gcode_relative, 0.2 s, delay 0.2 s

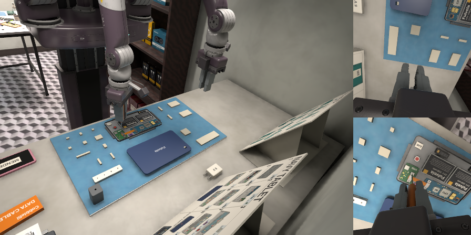R 386 -67 97, 0 0 -100, -59 80 0, 16. L 515 201 216, 0 0 -100, -100 1 0, 14. Base. Camera 932 -361 578, -55 58 -60, 64 75 14

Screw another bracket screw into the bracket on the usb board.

T1 G91 G1 X0.8 Y0.0 Z0.2 A0.1 B0.1 C25.6 S9.0
